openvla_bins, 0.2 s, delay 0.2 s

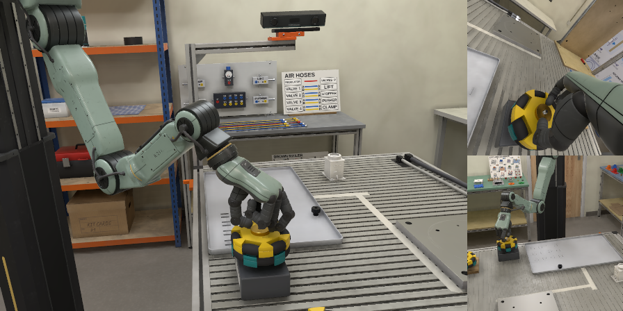R 55 157 800, 2 96 28, 93 8 -35, 19, tips 22 30 129, 23 82 131, 8 54 76, -13 51 67. Base. Camera 517, -4 -95 -30

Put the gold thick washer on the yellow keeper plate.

128 127 128 128 128 128 47 128 126 128 128 130 128 128 128 128 128 128 128 128 128 128
